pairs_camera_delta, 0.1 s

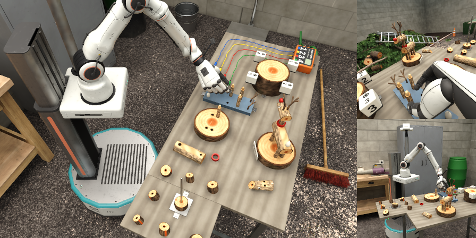R 261 -174 1482, 70 36 61, 10 80 -59, 22, tips 21 36 176, 22 97 178, 9 62 105, -14 57 94, -30 56 84. Base. Camera 2026, 0 -60 -80

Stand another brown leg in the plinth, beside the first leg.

position x=+12 y=+7 z=+9 rotation rx=-0.6 ry=+0.0 rz=+0.0 grip=+1 thumb thumb_x=+0 thumb_y=+0 thumb_z=+0 index index_x=+0 index_y=-1 index_z=+0 middle middle_x=+0 middle_y=+0 middle_z=+0 ring ring_x=+0 ring_y=+0 ring_z=-1 little little_x=+0 little_y=+0 little_z=+0
